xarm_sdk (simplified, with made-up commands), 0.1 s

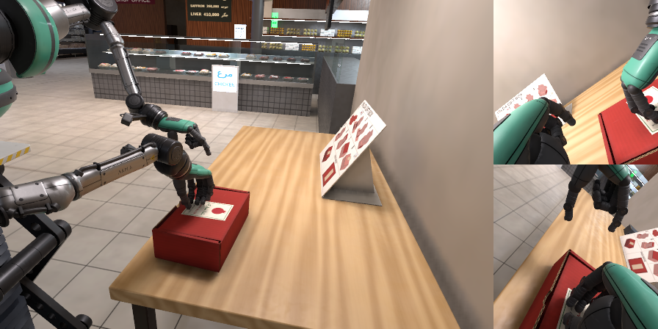R 420 189 92, 6 8 -100, 23 97 9, 7, tips 16 35 124, 21 57 126, 4 58 125, -13 57 122, -27 59 109. L 397 330 162, 43 -8 -90, -89 8 -44, 49, tips 15 -3 125, 15 -90 125, 6 -43 74, -10 -40 66, -21 -40 59. Base. Camera 603 -471 487, -6 92 -39, 100 8 4
right.set_servo_cartesian([420.3, 189.4, 92.4, 174.9, 2.3, 166.6])
right.set_gripper_position(65)
right.move_thumb(16.1, 35.0, 124.0)
right.move_index(21.0, 57.2, 125.5)
right.move_middle(4.0, 57.7, 125.5)
right.move_ring(-12.8, 57.3, 121.6)
right.move_little(-27.4, 59.3, 109.5)
left.set_servo_cartesian([397.3, 329.5, 161.7, -153.9, -1.9, -96.0])
left.set_gripper_position(436)
left.move_thumb(15.0, -2.5, 124.6)
left.move_index(15.0, -90.4, 125.2)
left.move_middle(6.3, -43.3, 73.9)
left.move_ring(-9.8, -40.0, 65.9)
left.move_little(-21.5, -39.5, 59.3)
base.move(0.0, 0.0, 0.0)

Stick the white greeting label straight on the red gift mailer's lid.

right.set_servo_cartesian([443.9, 184.7, 88.6, 175.0, 2.4, 166.6])
right.set_gripper_position(0)
right.move_thumb(17.0, 51.9, 118.1)
right.move_index(20.0, 47.3, 122.0)
right.move_middle(4.0, 52.0, 122.9)
right.move_ring(-12.8, 56.7, 121.6)
right.move_little(-27.4, 58.9, 109.4)
left.set_servo_cartesian([397.8, 329.8, 161.1, -153.9, -1.9, -96.0])
left.move_thumb(15.0, -2.6, 124.6)
left.move_index(15.0, -90.6, 125.2)
left.move_middle(6.3, -43.2, 73.9)
left.move_ring(-9.9, -39.9, 65.8)
left.move_little(-20.9, -39.6, 58.7)
base.move(0.0, -0.1, 0.0)
